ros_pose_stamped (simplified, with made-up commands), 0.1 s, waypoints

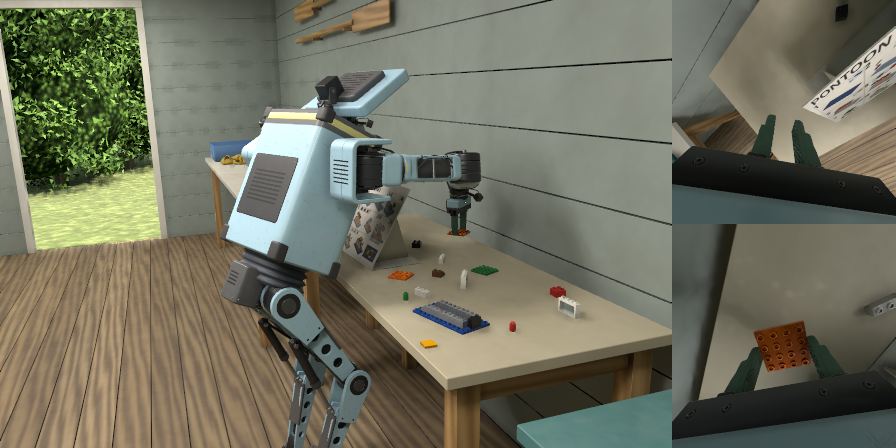R 607 -111 75, 1 0 -100, -95 -31 -1, 63. L 476 297 325, 31 0 -95, -92 -25 -30, 24. Base. Camera -998 -1533 615, 58 78 -23, 80 -60 -4
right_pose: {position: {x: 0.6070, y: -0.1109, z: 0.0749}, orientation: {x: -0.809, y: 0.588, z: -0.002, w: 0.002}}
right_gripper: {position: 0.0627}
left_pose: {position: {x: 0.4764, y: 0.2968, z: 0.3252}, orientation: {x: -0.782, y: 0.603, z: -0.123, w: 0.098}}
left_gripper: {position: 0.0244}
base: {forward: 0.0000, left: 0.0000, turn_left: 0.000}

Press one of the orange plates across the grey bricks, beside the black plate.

right_pose: {position: {x: 0.6057, y: -0.1127, z: 0.0756}, orientation: {x: -0.811, y: 0.585, z: -0.002, w: 0.004}}
right_gripper: {position: 0.0527}
left_pose: {position: {x: 0.4746, y: 0.2948, z: 0.3266}, orientation: {x: -0.781, y: 0.604, z: -0.123, w: 0.099}}
base: {forward: -0.0187, left: -0.0083, turn_left: -0.071}
